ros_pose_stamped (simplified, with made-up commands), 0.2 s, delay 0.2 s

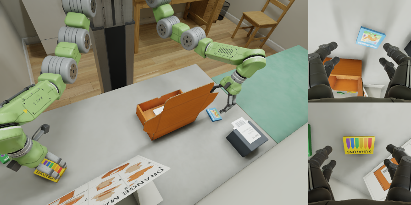R 592 -523 929, -1 0 -100, 73 68 0, 113, tips 18 -65 146, 18 64 146, -18 65 146, -18 -65 147. L 647 244 928, -2 -28 -96, 100 3 -3, 96, tips 18 57 147, 18 -55 147, -18 -55 146, -18 55 147. Base. Camera 910 -346 1554, -49 38 -78, 49 86 11
right_pose: {position: {x: 0.5918, y: -0.5234, z: 0.9288}, orientation: {x: -0.399, y: -0.917, z: 0.000, w: 0.005}}
right_gripper: {position: 0.1134}
right_thumb: {thumb_x: 0.0183, thumb_y: -0.0653, thumb_z: 0.1462}
right_index: {index_x: 0.0184, index_y: 0.0641, index_z: 0.1462}
right_middle: {middle_x: -0.0184, middle_y: 0.0650, middle_z: 0.1465}
right_ring: {ring_x: -0.0184, ring_y: -0.0647, ring_z: 0.1468}
left_pose: {position: {x: 0.6466, y: 0.2438, z: 0.9281}, orientation: {x: 0.687, y: 0.712, z: -0.111, w: 0.092}}
left_gripper: {position: 0.0962}
left_thumb: {thumb_x: 0.0184, thumb_y: 0.0575, thumb_z: 0.1472}
left_index: {index_x: 0.0184, index_y: -0.0548, index_z: 0.1468}
left_middle: {middle_x: -0.0184, middle_y: -0.0547, middle_z: 0.1462}
left_ring: {ring_x: -0.0184, ring_y: 0.0549, ring_z: 0.1466}
base: {forward: 0.0000, left: 0.0000, turn_left: 0.000}

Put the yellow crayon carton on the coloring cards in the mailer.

right_pose: {position: {x: 0.5922, y: -0.5220, z: 0.9293}, orientation: {x: -0.399, y: -0.917, z: 0.002, w: 0.001}}
right_gripper: {position: 0.1135}
right_thumb: {thumb_x: 0.0183, thumb_y: -0.0645, thumb_z: 0.1462}
right_index: {index_x: 0.0184, index_y: 0.0645, index_z: 0.1461}
right_middle: {middle_x: -0.0184, middle_y: 0.0646, middle_z: 0.1464}
right_ring: {ring_x: -0.0184, ring_y: -0.0645, ring_z: 0.1466}
left_pose: {position: {x: 0.6787, y: 0.2383, z: 0.9349}, orientation: {x: 0.774, y: 0.609, z: -0.137, w: 0.106}}
left_gripper: {position: 0.0935}
left_thumb: {thumb_x: 0.0184, thumb_y: 0.0546, thumb_z: 0.1472}
left_index: {index_x: 0.0184, index_y: -0.0551, index_z: 0.1468}
left_middle: {middle_x: -0.0184, middle_y: -0.0551, middle_z: 0.1473}
left_ring: {ring_x: -0.0184, ring_y: 0.0543, ring_z: 0.1467}
base: {forward: 0.0001, left: -0.0001, turn_left: 0.000}
